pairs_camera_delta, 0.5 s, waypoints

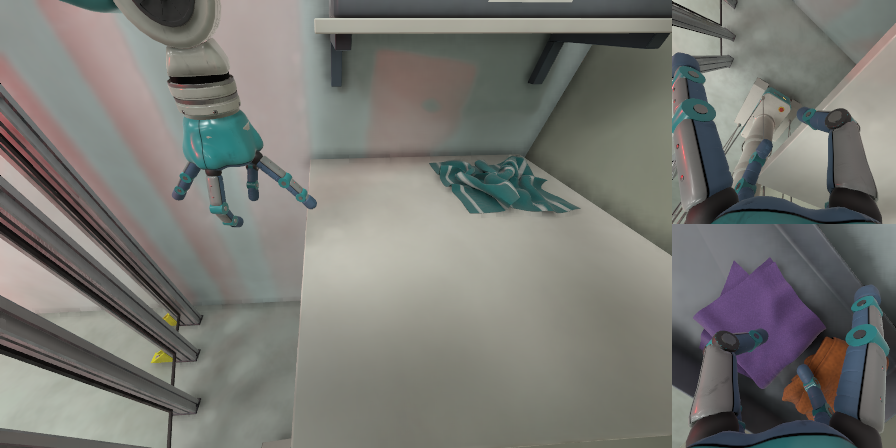R 320 -382 341, -12 58 80, 99 6 11, 50, tips 0 -32 123, 88 0 115, 0 31 123, -90 0 114. L -130 -26 321, 0 74 68, 11 -67 73, 43, tips 0 28 123, 96 0 109, 0 -28 123, -96 0 108. Base. Head -6 42. Camera 297, 0 -74 -67

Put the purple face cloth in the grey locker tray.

R: position x=-26 y=-16 z=-22 rotation rx=-2.1 ry=+21.7 rz=+21.4 grip=+4 thumb thumb_x=+0 thumb_y=-1 thumb_z=+0 index index_x=+8 index_y=+0 index_z=-7 middle middle_x=+0 middle_y=+2 middle_z=+0 ring ring_x=-6 ring_y=+0 ring_z=-5 | L: position x=+0 y=+0 z=+0 grip=-1 thumb thumb_x=+0 thumb_y=+0 thumb_z=+0 index index_x=+0 index_y=+0 index_z=+0 middle middle_x=+0 middle_y=+0 middle_z=+0 ring ring_x=+0 ring_y=+0 ring_z=+0 | base forward=+0 left=+0 turn_left=+0.0
